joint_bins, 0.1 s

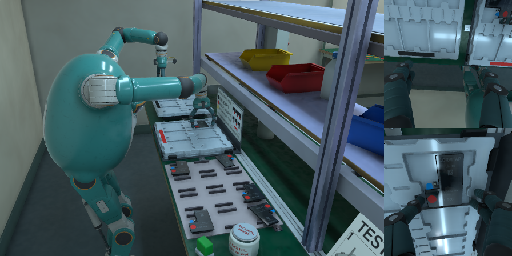R joints 98 6 -81 53 84 -81 68, 503 120 40, 8 -3 -100, 100 0 8, 92, tips 0 -55 146, 12 57 146, -12 51 147. L joints 80 99 -54 131 -71 91 -36, 323 318 210, 0 1 -100, 0 -100 -1, 126, tips 0 76 146, 12 -74 147, -12 -74 147. Torso joints 474. Base. Camera 75 -1392 709, 22 89 -40, 97 -23 1

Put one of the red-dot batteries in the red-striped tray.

128 128 128 128 128 128 128 200 128 128 128 128 123 129 128 128 128 128 128 128 128 128 128 128 255 128 128 128 128 128 128 128 128 128 128 128 128 128
